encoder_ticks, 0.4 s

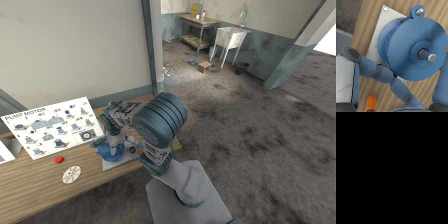R joints -39 6 -15 143 -8 40 60, 392 280 133, 11 20 -97, 93 -37 3, 0, tips 0 -11 128, 126 0 136, 0 9 125, -123 0 138. Torso joints 583. Base. Camera 12 132 734, 62 -27 -74, -39 -92 0
1610,2117,1879,3678,1953,2501,2734,0,0,-11,128,126,0,136,0,9,125,-123,0,138,583,0,0,2048

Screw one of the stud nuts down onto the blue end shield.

1523,2269,1890,3669,1942,2506,3276,0,0,-8,125,127,0,136,0,10,127,-126,0,135,583,0,0,2048
